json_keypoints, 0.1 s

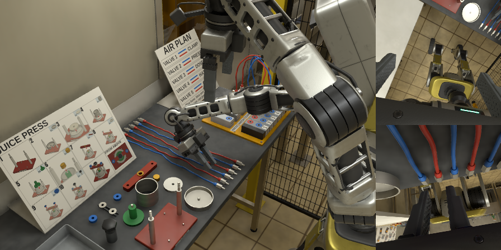R 452 -99 60, -71 18 -68, -25 -97 0, 22. L 361 181 564, 0 0 -100, 0 -100 0, 110. Base. Camera 183 828 952, 28 -75 -60, -93 -36 0
{"right": {"points": [537.5, -121.0, 141.7, 457.3, -78.8, 60.5, 446.9, -119.1, 60.3]}, "left": {"points": [360.7, 181.4, 683.5, 360.8, 116.4, 563.5, 360.7, 246.4, 563.5]}, "base": [0.0, 0.0, 0.000]}

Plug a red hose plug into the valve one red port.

{"right": {"points": [534.3, -121.1, 138.9, 454.6, -78.4, 57.3, 443.9, -118.7, 57.3]}, "left": {"points": [360.7, 181.6, 683.5, 360.9, 116.5, 563.5, 360.7, 246.5, 563.5]}, "base": [0.0, 0.1, 0.000]}
